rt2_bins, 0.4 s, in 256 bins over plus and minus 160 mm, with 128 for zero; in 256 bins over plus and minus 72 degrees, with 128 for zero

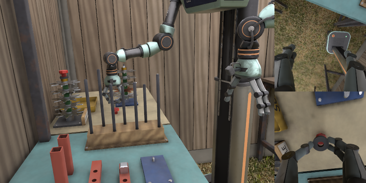R 486 -255 75, 0 0 -100, -94 34 0, 35, tips 0 -26 145, 12 26 146, -12 26 146. L 203 363 188, 0 0 -100, 0 -100 0, 126, tips 0 75 145, 12 -74 147, -12 -74 147. Base. Camera 755 866 422, -33 -91 -25, -93 36 -5

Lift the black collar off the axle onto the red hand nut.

0 128 130 106 128 128 128 214 128 128 128 128 128 128 128 128 128 128 128 128 128 128 128 0 128 128 128 128 128 128 128 128 128 128 128 128
